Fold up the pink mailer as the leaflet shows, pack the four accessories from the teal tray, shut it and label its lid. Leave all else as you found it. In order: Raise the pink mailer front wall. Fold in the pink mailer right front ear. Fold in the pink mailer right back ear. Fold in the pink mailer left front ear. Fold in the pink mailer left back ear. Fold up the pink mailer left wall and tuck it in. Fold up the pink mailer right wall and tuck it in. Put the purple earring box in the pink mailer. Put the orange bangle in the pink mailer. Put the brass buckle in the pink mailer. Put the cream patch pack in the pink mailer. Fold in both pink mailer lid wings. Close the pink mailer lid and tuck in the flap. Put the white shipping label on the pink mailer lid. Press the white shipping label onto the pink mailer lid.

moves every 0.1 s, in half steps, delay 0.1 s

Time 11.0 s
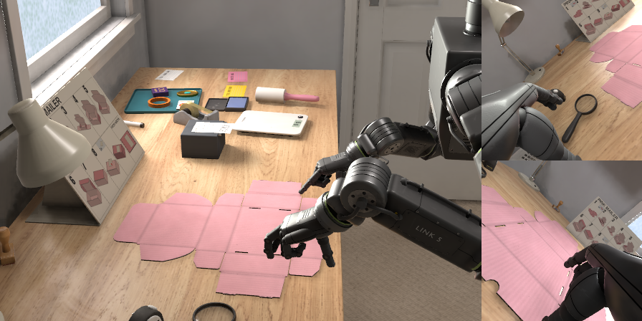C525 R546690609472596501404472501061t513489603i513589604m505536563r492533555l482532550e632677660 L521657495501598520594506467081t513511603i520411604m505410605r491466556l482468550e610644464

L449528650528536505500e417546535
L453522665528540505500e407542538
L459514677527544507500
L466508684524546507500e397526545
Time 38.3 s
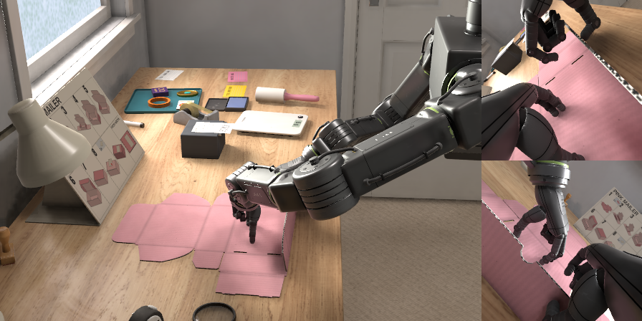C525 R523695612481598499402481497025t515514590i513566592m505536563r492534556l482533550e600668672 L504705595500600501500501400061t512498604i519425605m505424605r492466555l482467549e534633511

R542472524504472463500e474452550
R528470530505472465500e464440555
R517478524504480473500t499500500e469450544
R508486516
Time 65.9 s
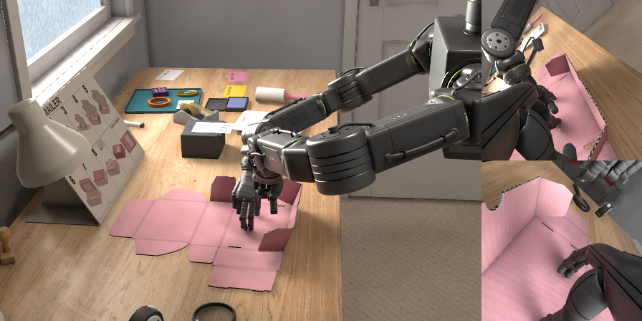C525 R505705607500600500466499406059t510501604i519571605m505573604r492534555l482533549e570648671 L516681577499600493497493400028t513488591i513432592m505464563r492467556l482467550e537612492

Li500505500
Li500505500
Li500505500
Lt500499500i501505500
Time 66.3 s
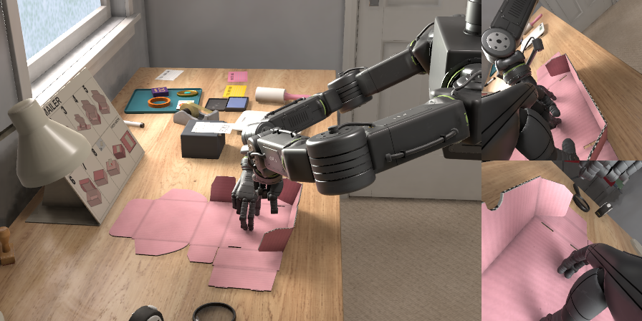C525 R505705607500600500466499406059t510501604i519571605m505573604r492534555l482533549e570648671 L516681577499600493497493400021t514484591i514437591m505464563r492467556l482467550e537612492

Lt500498499i500505500
Lt500496499i500505500
Lt501496500i501505500
Lt501496500i501505500
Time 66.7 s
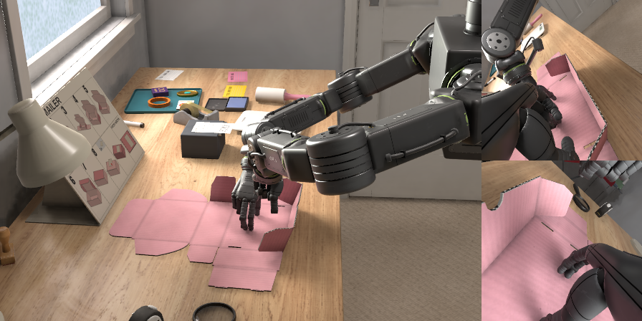C525 R505705607500600500466499406059t510501604i519571605m505573604r492534555l482533549e570648671 L516681577499600493497493400014t514481590i514444591m505464563r492467556l482467550e537612492

Lt501497500i501505500
Lt500497500i500505500
Lt500497500i500505500
Lt500496500i501505500
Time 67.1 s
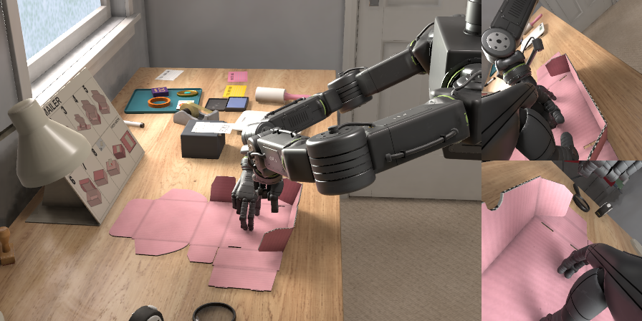C525 R505705607500600500466499406059t510501604i519571605m505573604r492534555l482533549e570648671 L516681577499600493497493400007t515476590i515450592m505464562r492467556l482467550e537612492

Lt500496500i501505500
Lt500496500i501505500
Lt500496500
Lt500496500
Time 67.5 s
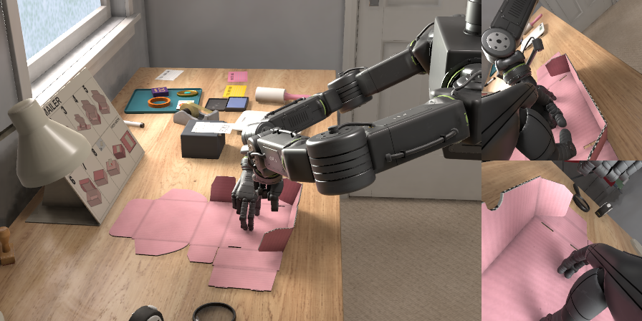C525 R505705607500600500466499406059t510501604i519571605m505573604r492534555l482533549e570648671 L516681577499600493497493400000t515472590i516456592m505464562r492467556l482467550e537612492

L498500499500498500500t500496500
L502504487498486499500t500495500
L506508470496472499500t500495500
L510512458494462498500t500499499i500501499
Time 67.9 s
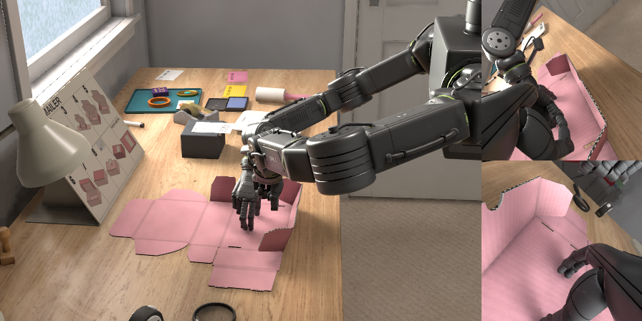C525 R505705607500600500466499406059t510501604i519571605m505573604r492534555l482533549e570648671 L516681577500600493499493400000t515468591i517458592m505464562r492467556l482467550e537612491

L512514452494456498500t501495497i501506496m500500499r500499499
L511514449494454498500t502489492i502512491m500500498r500500498l500500498
L510516451494454498500t503482487i503516486m500500497r500500497
L509520455494456498500t504481486i503517485m500500497l501500498e524504470
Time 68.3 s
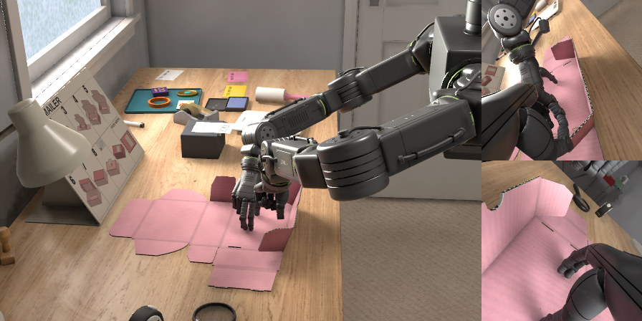C525 R505705607500600500466499406059t510501604i519571605m505573604r492534555l482533549e570648671 L518683569503599490522489403000t515466590i518458591m505464562r492466555l482467549e541611485

L509528463496458499500t504481486m500500497r500500498l501499498e521512478
L508540474496466499500t504482487m500500497r500500498e511520491
L508550486498476499500r500500498l500500498e506528499
L503558495498482499500m500500497r500500498l500500498e499534509
